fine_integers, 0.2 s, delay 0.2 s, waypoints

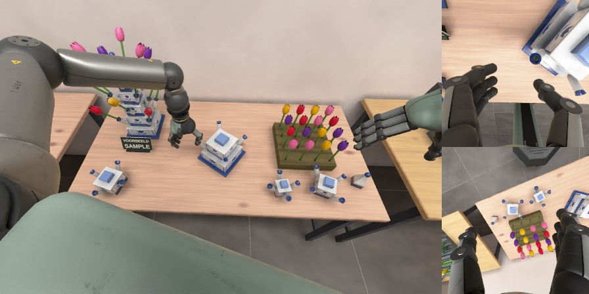R 491 -270 466, 0 0 -100, 0 100 0, 126, tips 0 -75 145, 23 74 147, 0 74 147, -23 74 147. L 520 308 184, 2 1 -100, 24 -97 0, 61, tips 0 40 145, 23 -38 147, 0 -38 147, -23 -38 147. Base. Head 19 55. Camera 123 24 829, 53 19 -83, 33 -95 0
49060,-27008,46592,-3,-31396,-15,12610,0,-7530,14509,2303,7362,14675,0,7362,14674,-2303,7362,14674,52039,30840,18412,-31142,-3717,-295,6060,0,4004,14475,2303,-3825,14685,0,-3826,14683,-2303,-3827,14684,0,0,0,3327,9672

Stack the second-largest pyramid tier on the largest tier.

49051,-26982,46604,-4,-31408,-4,12610,0,-7528,14510,2303,7360,14675,0,7360,14675,-2303,7360,14675,47243,37411,17901,-30257,-8275,-158,6167,0,4010,14465,2303,-3813,14687,0,-3814,14685,-2303,-3816,14685,-2,-1,1,3327,9672
